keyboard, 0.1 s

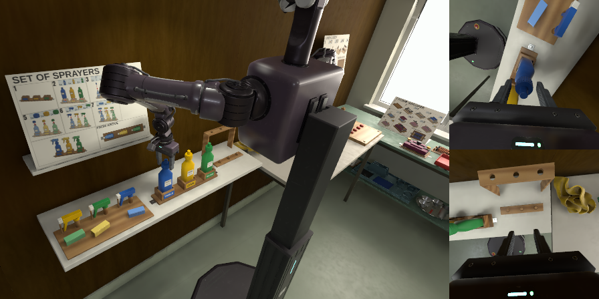R 191 639 1269, -13 98 13, 72 0 70, 40. L -161 706 947, 4 100 7, -88 1 47, 52. Base. Camera 1691, 7 53 84, 99 -13 0

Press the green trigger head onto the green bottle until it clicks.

-
